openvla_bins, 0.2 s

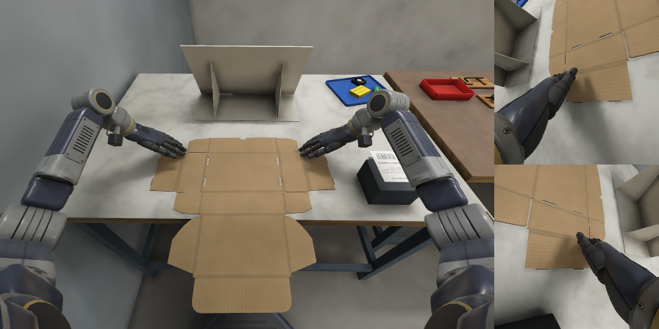R 274 -9 700, 20 71 67, -85 -21 48, 27, tips 55 104 74, 26 139 103, 4 153 102, -17 144 97, -40 123 85. L -307 -12 703, -21 71 67, -86 20 -47, 28, tips 56 -104 75, 27 -141 100, 5 -152 103, -18 -145 97, -40 -123 85. Base. Head 0 50. Camera 1326, 0 -64 -77

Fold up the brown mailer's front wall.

127 118 117 127 129 129 75 128 128 128 129 131 125 128 128 128 128 128 128 128 128 128 129 118 116 128 128 128 77 128 128 128 128 129 130 128 127 128 128 128 128 128 128 128 128 128 128 128 128
